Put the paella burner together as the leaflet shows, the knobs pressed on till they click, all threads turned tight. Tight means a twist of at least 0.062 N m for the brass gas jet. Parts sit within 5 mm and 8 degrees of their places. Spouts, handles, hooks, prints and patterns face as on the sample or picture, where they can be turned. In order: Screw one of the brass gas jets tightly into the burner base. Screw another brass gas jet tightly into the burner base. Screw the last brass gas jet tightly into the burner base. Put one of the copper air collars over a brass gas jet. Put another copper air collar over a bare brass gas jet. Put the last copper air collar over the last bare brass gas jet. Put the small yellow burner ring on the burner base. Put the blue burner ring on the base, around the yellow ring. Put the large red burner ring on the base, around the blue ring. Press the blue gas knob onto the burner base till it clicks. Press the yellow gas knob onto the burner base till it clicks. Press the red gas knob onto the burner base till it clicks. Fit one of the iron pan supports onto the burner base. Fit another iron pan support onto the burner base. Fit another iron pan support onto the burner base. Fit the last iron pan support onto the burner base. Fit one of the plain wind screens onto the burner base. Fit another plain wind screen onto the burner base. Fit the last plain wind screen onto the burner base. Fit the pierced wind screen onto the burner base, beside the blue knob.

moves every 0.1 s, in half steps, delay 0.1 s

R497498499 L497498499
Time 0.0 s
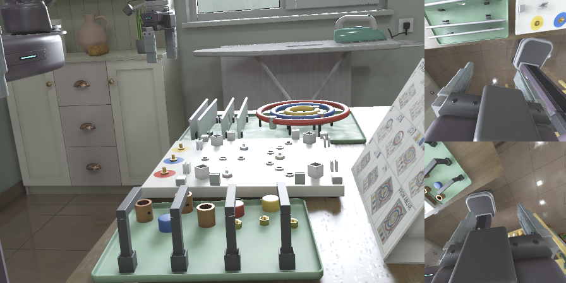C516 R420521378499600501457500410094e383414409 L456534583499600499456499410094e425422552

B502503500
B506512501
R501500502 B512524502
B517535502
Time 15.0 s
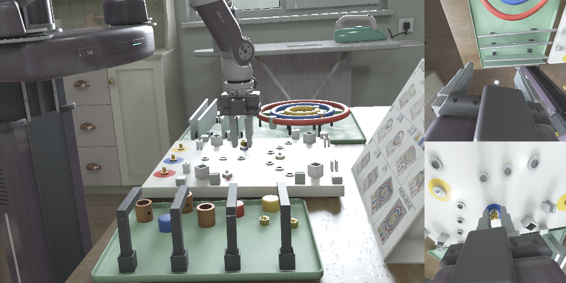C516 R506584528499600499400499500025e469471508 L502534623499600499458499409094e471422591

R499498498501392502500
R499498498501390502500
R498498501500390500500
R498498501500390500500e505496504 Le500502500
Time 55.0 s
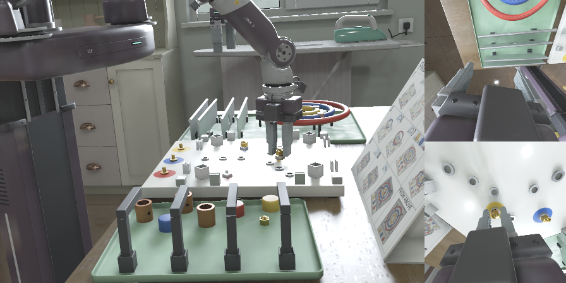C516 R526584507499600500405499532025e477479493 L502534623499600499458499409094e471423591

R496498497500392500500
R497498499500390500500
R497498499500392500500
R497498499500390500500
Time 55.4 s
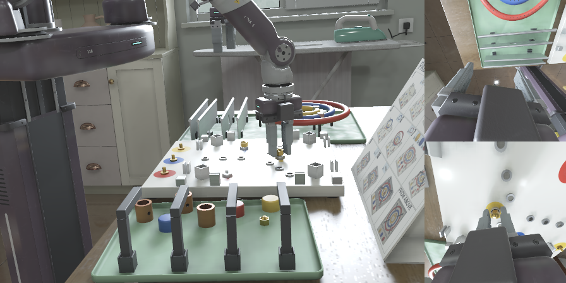C516 R526584507499600500412499453025e478479493 L502534623499600499458499409094e471423591

R497498499500390500500
R497498499500392500500
R497498499500390500500
R497498499500392500500
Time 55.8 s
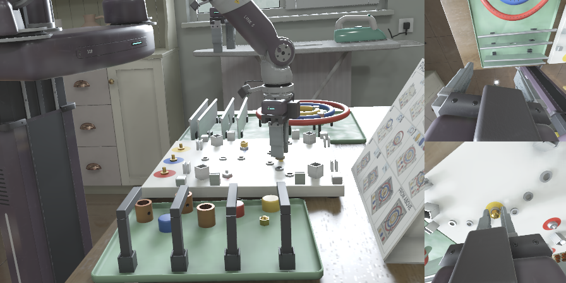C516 R526584507499600500476500403025e478479493 L502534623499600499458499409094e471423591

R497498499500390500500
R499498498500392500500
R499498498500390500500
R497498499500392500500
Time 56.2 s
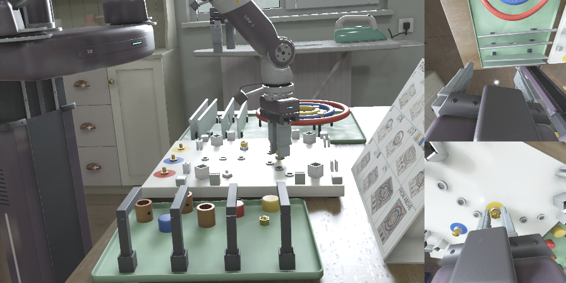C516 R526584507499600500556500417025e478479493 L502534623499600499458499409094e471423591

R496498500500392500500
R497498499500390500500
R497498499500390500500
R497498499500390500500
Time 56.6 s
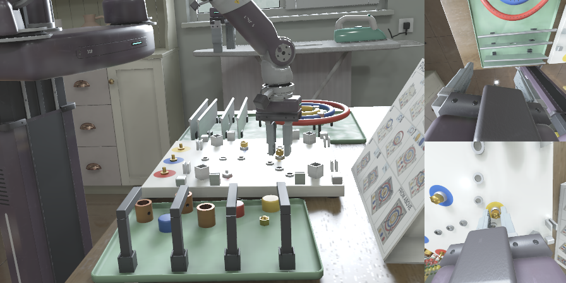C516 R526584507499600500599501485025e478479493 L502534623499600499458499409094e471423591

R497498499500392500500
R497498499500396500500
R497498499500406500500
R497498499502442499500
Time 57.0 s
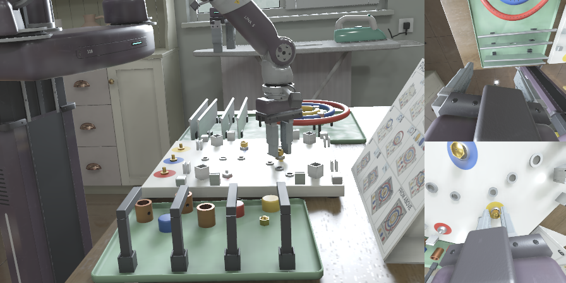C516 R526584507498600500581501558025e478479493 L502534623499600499458499409094e471423591

hold
R497498499500498500500
hold
R497498499500500500488
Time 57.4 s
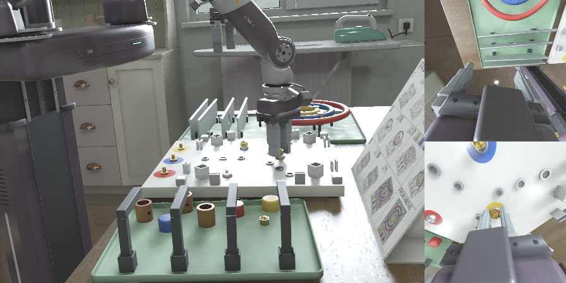C516 R526584507498600500575501566025e478479493 L502534623499600499458499409094e471423591

hold
R499498498
hold
R499498498499524498500
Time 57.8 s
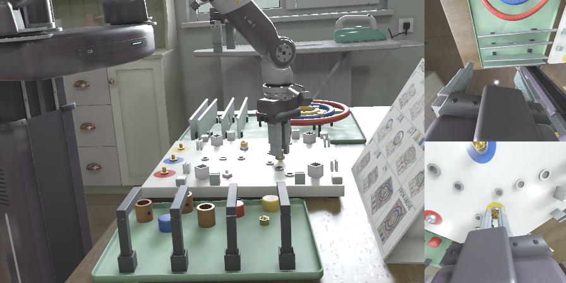C516 R526584507498600500575501566015e478479493 L502534623499600499458499409094e471423591

R497498499499564498500
R497498499500592500500
R497498499500604500500
R497498499500608500500
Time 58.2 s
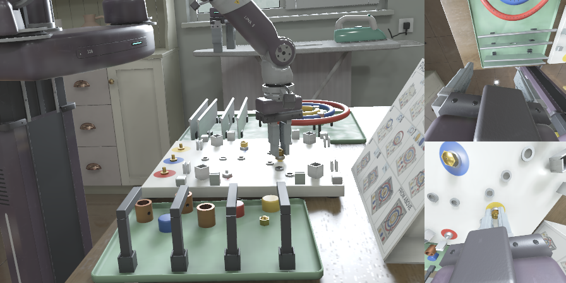C516 R526584507499600500599501510015e478479493 L502534623499600499458499409094e471423591

R497498499500610500500
R497498499500610500500
R497498499500610500500
R496498497500610500500
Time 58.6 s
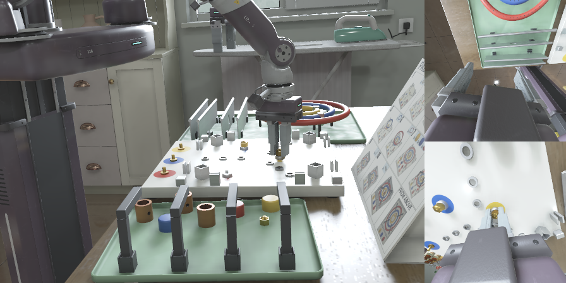C516 R526584507499600500574501433015e478479493 L502534623499600499458499409094e471423591

R497498499500610500500
R497498499500610500500
R497498499500608500500
R497498499501608502500
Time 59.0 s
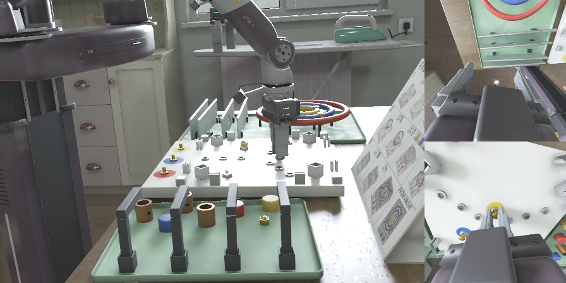C516 R526584507499600500501500400015e477479493 L502534623499600499458499409094e471423591

R497498499501610502500
R497498499500610500500
R497498499500608500500
R497498499500610500500
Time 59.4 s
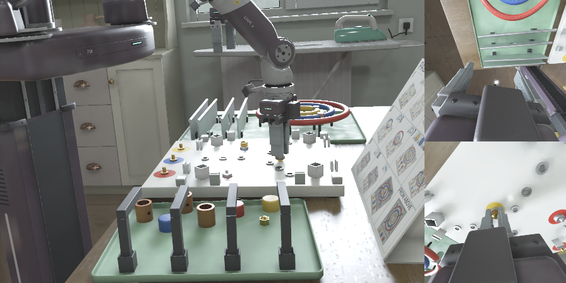C516 R526584507499600500427499432015e477479493 L502534623499600499458499409094e471423591

R497498499500608500500
R497498499500608500500
R497498499500610500500
R497498499500610500500
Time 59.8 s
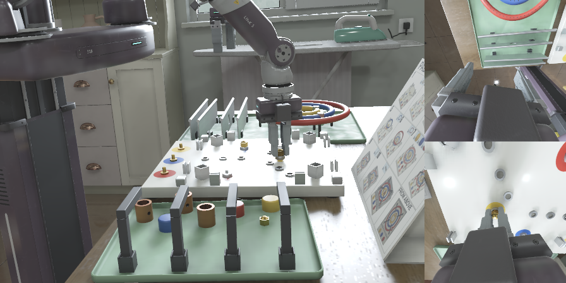C516 R526584506499600500400499507015e477479493 L502534623499600499458499409094e471423591

R497498499500610500500
R497498499500606500500
R497498499501602502500
R497498499500578500500
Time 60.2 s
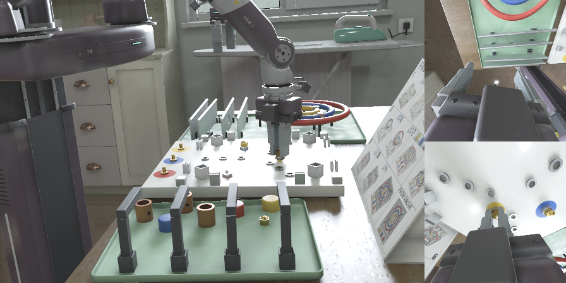C516 R526584507499600500437499578015e477479493 L502534623499600499458499409094e471423591

R497498499500536500500
hold
hold
R497498499500500500509
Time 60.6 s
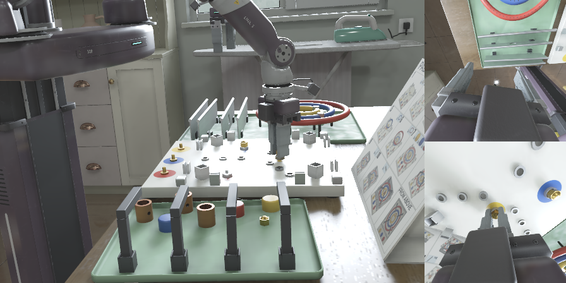C516 R526584507499600500450499587015e477479493 L502534623499600499458499409094e471423591

hold
hold
hold
R498498501500494500500
R498498501500464500500
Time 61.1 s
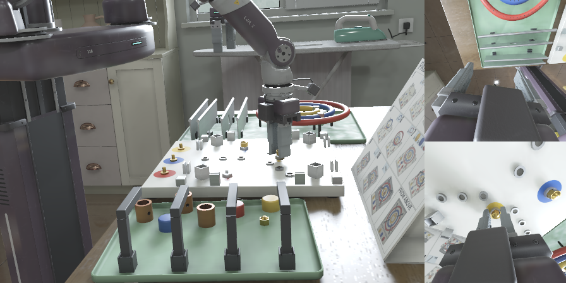C516 R526584507499600500450499587024e477479493 L502534623499600499458499409094e471423591

R497498499500430500500
R496498497500406500500
R499498498502396499500
R499498498502392499500
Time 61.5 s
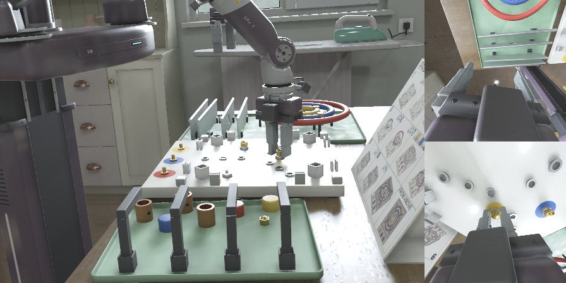C516 R526584507499600500412499547024e477479493 L502534623499600499458499409094e471423591

R497498499500390500500
R497498499500390500500
R497498499500390500500
R497498499500392500500
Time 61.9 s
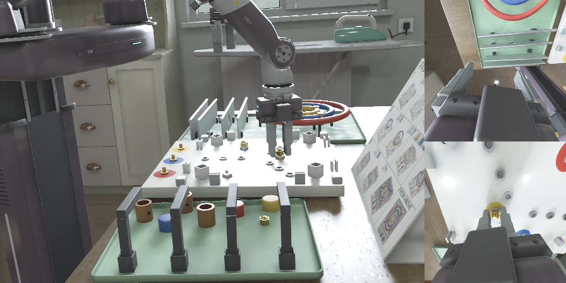C516 R526584507499600500406499466024e477480493 L502534623499600499458499409094e471423591

R497498499500390500500
R497498499500392500500
R497498499500392500500
R498498501500392500500
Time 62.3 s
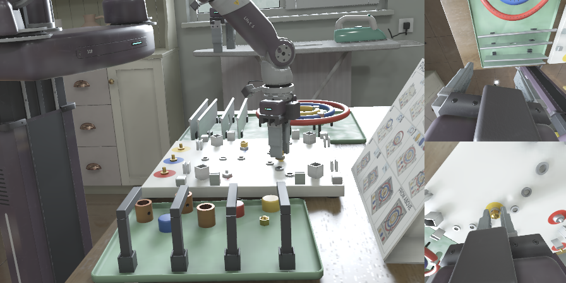C516 R526584507499600500462499408024e477480493 L502534623499600499458499409094e471423591

R498498501500394500500
R497498499500400500500
R499498498500416500500
R499498498500450500500
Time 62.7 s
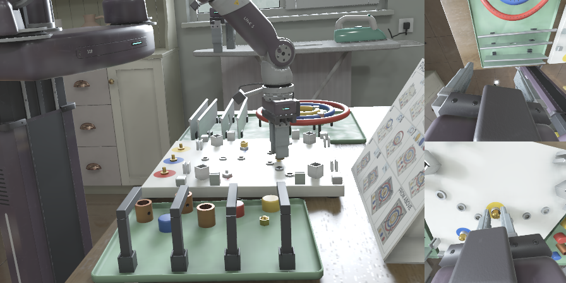C516 R526584507499600500537500407024e477480493 L502534623499600499458499409094e471423591

hold
R497498499500498500500
hold
R497496499500500500489
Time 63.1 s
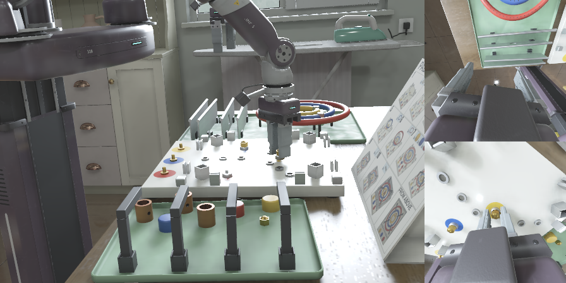C516 R526584507499600500550500413024e477480493 L502534623499600499458499409094e471423591

hold
R497498499
hold
R497498499502520499500
R497498499502552499500
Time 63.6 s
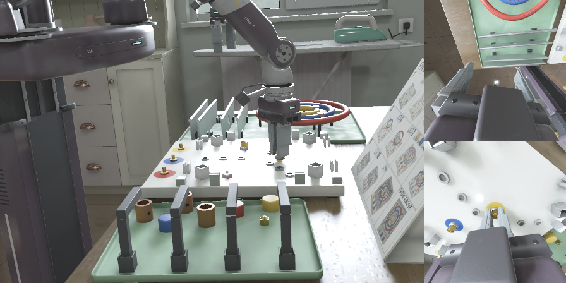C516 R526584507499600500548500412015e477480493 L502534623499600499458499409094e471423591

R497498499500580500500
R497498499500598500500
R497498499500608500500
R497498499500610500500
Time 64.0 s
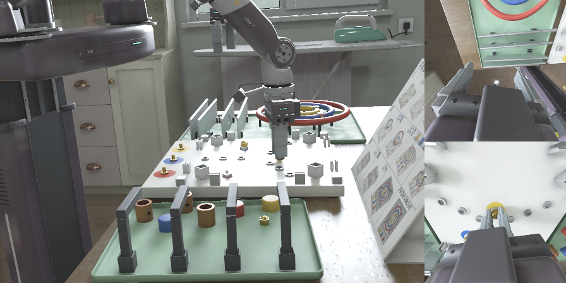C516 R526584507499600500487500401015e477480493 L502534623499600499458499409094e471423591

R497498499500610500500
R497498499500610500500
R497498499500610500500
R497498499500608500500
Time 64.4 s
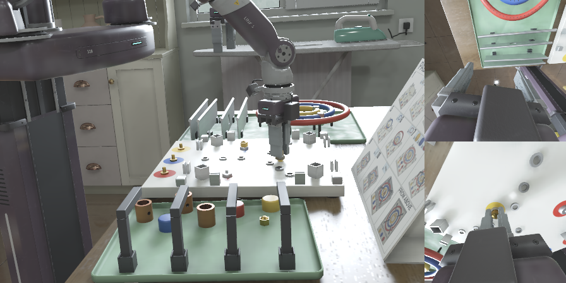C516 R526584507499600500418499443015e477480493 L502534623499600499458499409094e471423591

R497498499500610500500e504500503
R497498499500610500500
R497498499500602500500
R497498499500592500500
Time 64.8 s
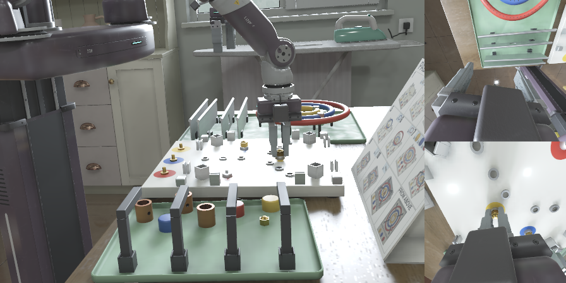C516 R526584507499600500402499521015e478479493 L502534623499600499458499409094e471423591

R497498499500566500500
R497498499500530500500
hold
hold
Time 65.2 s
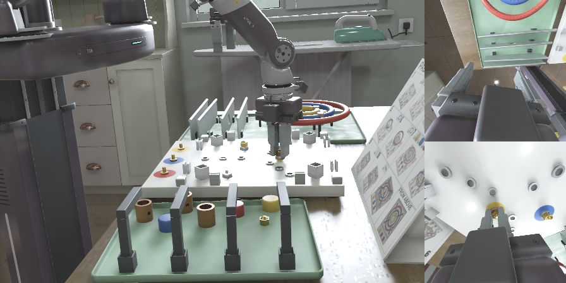C516 R526584507499600500418499557015e478479493 L502534623499600499458499409094e471423591

R497498499500500500509
hold
R497498499500494500500
R497498499500464500500
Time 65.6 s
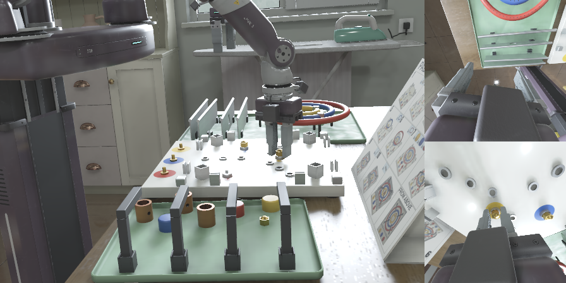C516 R526584507499600500418499557024e478479493 L502534623499600499458499409094e471423591

R497498499500430500500
R497498499500408500500
R497498499500400500500
R497498499500404500500
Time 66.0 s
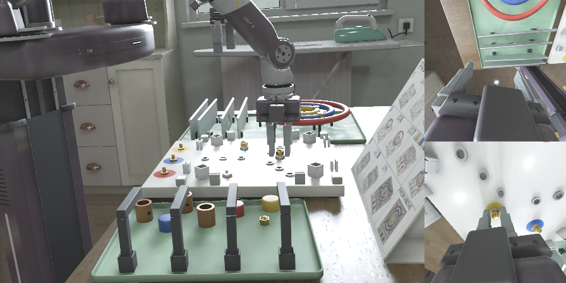C516 R526584507499600500400499506024e477479493 L502534623499600499458499409094e471423591

R497498499500416500500
R497498499500452500500
R497498499500482500500
hold
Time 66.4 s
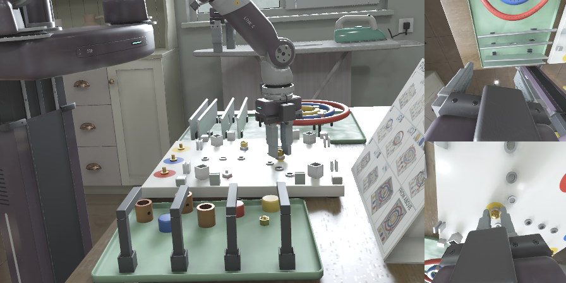C516 R526584507499600500410499457024e477479493 L502534623499600499458499409094e471423591

hold
R497498499500502500489
hold
hold
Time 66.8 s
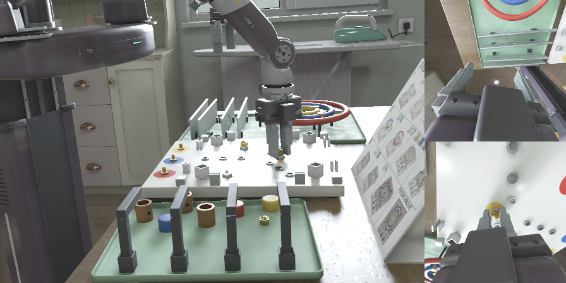C516 R526584507499600500410499457015e477480493 L502534623499600499458499409094e471423591

hold
R497498499500506500500
R497498499500530500500
R497498499500554500500
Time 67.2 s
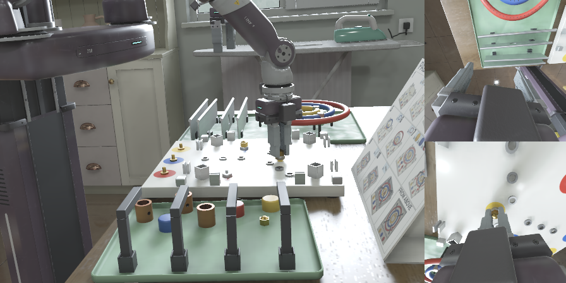C516 R526584507499600500406499466015e477480493 L502534623499600499458499409094e471423591

R497498499500566500500
R497498499500566500500
R497498499500540500500
R497498499500514500500
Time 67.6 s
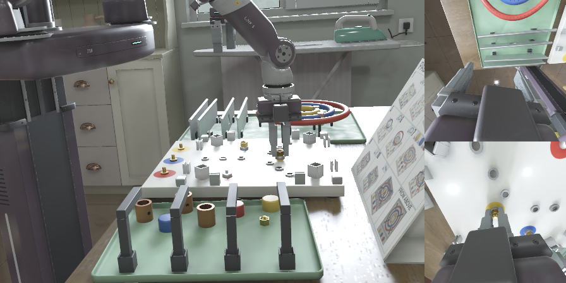C516 R526584507499600500400499507015e477480493 L502534623499600499458499409094e471423591

hold
hold
R496498497498528501500
R496498497498558501500
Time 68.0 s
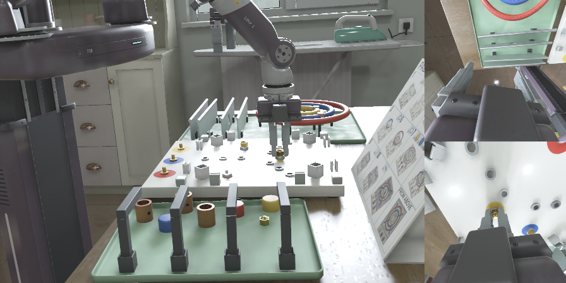C516 R526584507499600500401499517016e477480493 L502534623499600499458499409094e471423591

R496498497500568500500
R497498499500564500500
R497498499500542500500
R497498499500516500495
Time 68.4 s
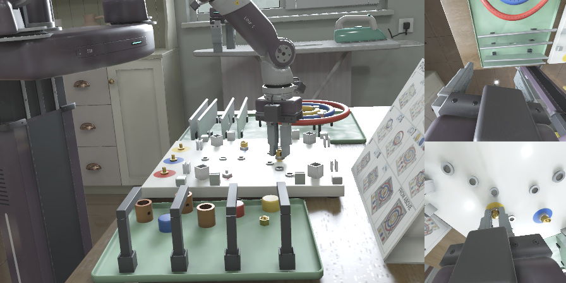C516 R526584507499600500417499555018e477480493 L502534623499600499458499409094e471423591

hold
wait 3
R497498499500502500518
hold
hold
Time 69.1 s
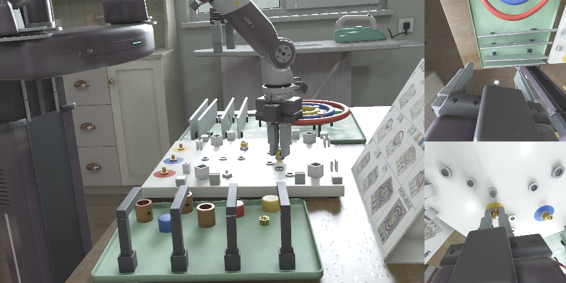C516 R526584507499600500417499556035e477480493 L502534623499600499458499409094e471423591

hold
R497490499
R496476497500498500500
R496456488500486500500
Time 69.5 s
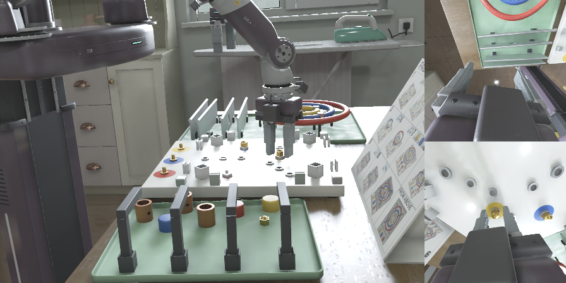C516 R526583506499600500417499556035e477477493 L502534623499600499458499409094e471423591

R493440477500466500500
R490444463500444500500
R485466449500426500500
R484486443500416500500
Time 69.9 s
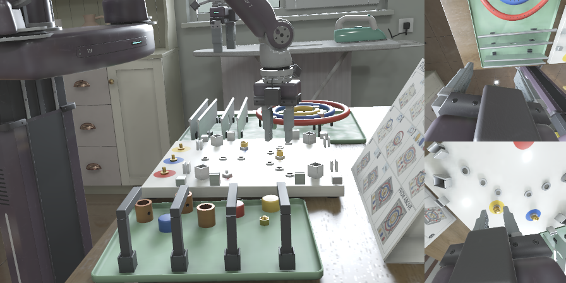C516 R525572500499600500404499528035e477465488 L502534623499600499458499409094e471423591

R482500439500414500500
R485504440500412500495
R485506440498410501500
R483506441498412501500
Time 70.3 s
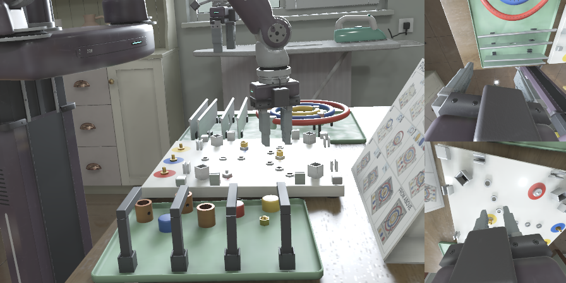C516 R522572488499600501407500463030e477462481 L502534623499600499458499409094e471423591

R481506442500414500500
R483506441500412500500
R483506441500412500500
R483506441500412500500
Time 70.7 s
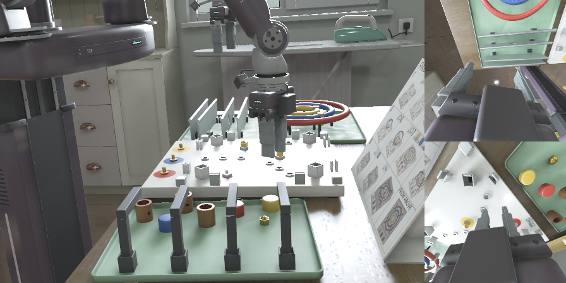C516 R519574475499600501450500413030e476462472 L502534623499600499458499409094e471423591

R483506441499412498500
R483506441499412498500
R483506441498412501500
R483506441498412501500
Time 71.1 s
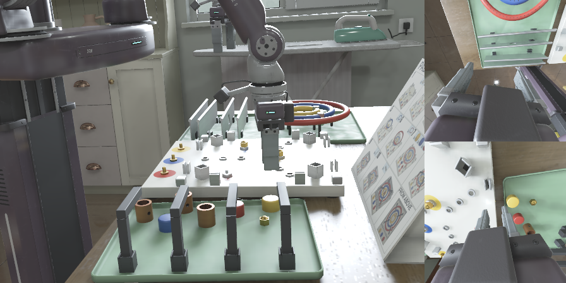C516 R515576462499600501514501401030e475462464 L502534623499600499458499409094e471423591

R483508441499412498500
R484506443499414498500
R483506441500412500500
R484510443500414500500
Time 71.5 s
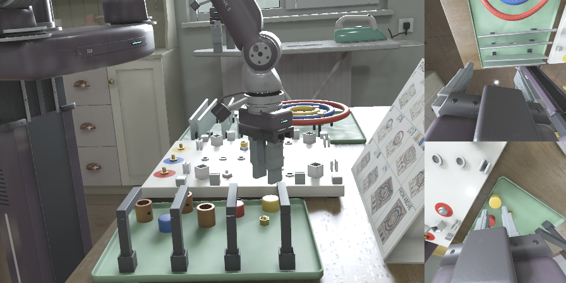C516 R512578450499600501572501431030e474463456 L502534623499600499458499409094e471423591

R484512447499422498500
R487516457497436499500
R491520473497458499500
R494518485500476500500
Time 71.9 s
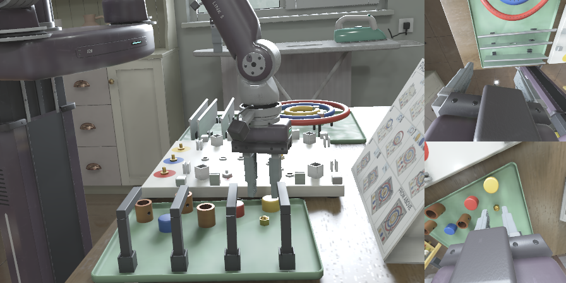C516 R510581439499600501597501477030e473466450 L502534623499600499458499409094e471423591

hold
hold
hold
hold
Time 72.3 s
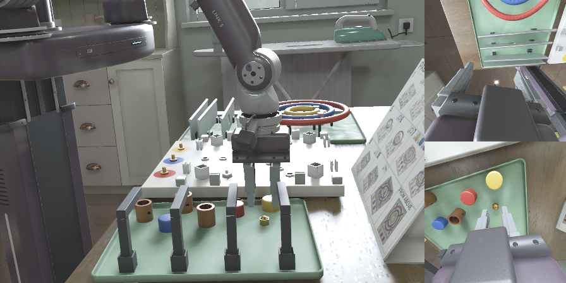C516 R509583438499600501599501484030e473468449 L502534623499600499458499409094e471423591

R499508498499500498500
R499520498
R499528498e511522499 Le500502500
R497532499
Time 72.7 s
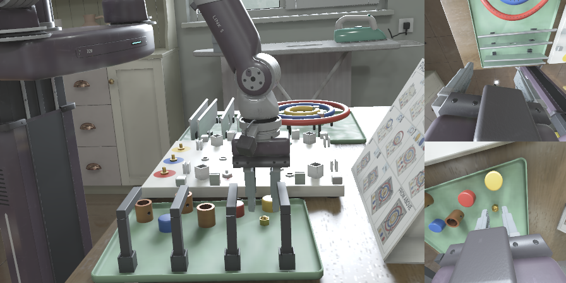C516 R510587438499600501599501484030e474471449 L502534623499600499458499409094e471423591

R497530499
R497522499499500498500
R498510501
hold
